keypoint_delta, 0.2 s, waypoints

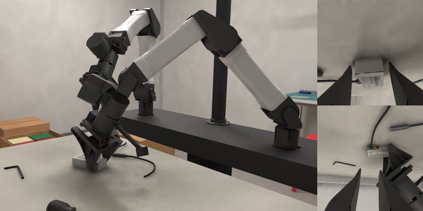R -182 166 876, -19 77 -60, 90 -11 -43, 30. L -160 284 736, -50 83 25, -45 0 -89, 62. Camera 1100, 0 16 99, 100 -1 0

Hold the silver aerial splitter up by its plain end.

R500500500 L501498500503500504499500496
